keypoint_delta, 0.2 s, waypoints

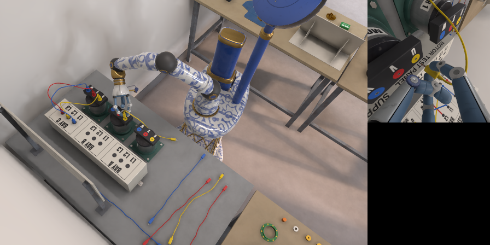R -206 1295 754, 17 55 -82, 3 -83 -55, 20, tips 0 28 101, 13 2 148, -11 5 146. Base. Camera 1488, 7 87 48, 100 -8 0

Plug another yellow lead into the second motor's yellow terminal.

R498519501506483489504507506t500500500i486497493m513497494 B500501500
